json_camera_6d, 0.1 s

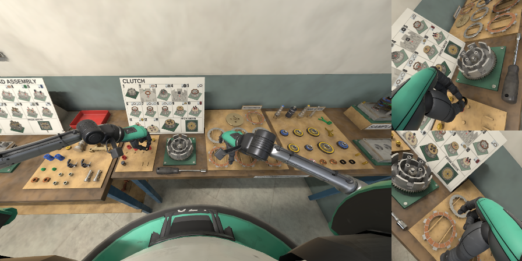R 124 85 544, 1 63 78, -28 -75 60, 59, tips 15 -4 125, 15 97 125, 6 44 74, -10 40 66, -21 39 60. L -219 70 574, 2 61 79, -69 58 -42, 0, tips 16 -37 123, 17 -54 123, 6 -45 63, -11 -43 56, -22 -42 51. Base. Head -3 51. Camera 595, 0 -62 -78
{"right": {"position": [0.124, 0.085, 0.544], "rotation": [-0.960, 0.222, -0.170, -0.280, -0.746, 0.605], "gripper": 0.059, "thumb": [0.015, -0.004, 0.125], "index": [0.015, 0.097, 0.125], "middle": [0.006, 0.044, 0.074], "ring": [-0.010, 0.040, 0.066], "little": [-0.021, 0.039, 0.060]}, "left": {"position": [-0.219, 0.070, 0.574], "rotation": [0.719, 0.540, -0.437, -0.694, 0.581, -0.425], "gripper": 0.000, "thumb": [0.016, -0.037, 0.123], "index": [0.017, -0.054, 0.123], "middle": [0.006, -0.045, 0.063], "ring": [-0.011, -0.043, 0.056], "little": [-0.022, -0.042, 0.051]}, "base": [0.000, 0.000, 0.000], "head": [-0.051, 0.888]}

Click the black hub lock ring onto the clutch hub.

{"right": {"position": [0.124, 0.085, 0.544], "rotation": [-0.960, 0.222, -0.171, -0.280, -0.746, 0.605], "gripper": 0.060, "thumb": [0.015, -0.004, 0.125], "index": [0.016, 0.098, 0.125], "middle": [0.006, 0.044, 0.075], "ring": [-0.010, 0.040, 0.066], "little": [-0.021, 0.039, 0.060]}, "left": {"position": [-0.168, 0.058, 0.584], "rotation": [0.720, 0.540, -0.436, -0.693, 0.583, -0.423], "gripper": 0.000, "thumb": [0.017, -0.047, 0.120], "index": [0.018, -0.046, 0.120], "middle": [0.006, -0.045, 0.063], "ring": [-0.010, -0.043, 0.056], "little": [-0.022, -0.042, 0.051]}, "base": [0.000, 0.000, 0.000], "head": [-0.053, 0.886]}
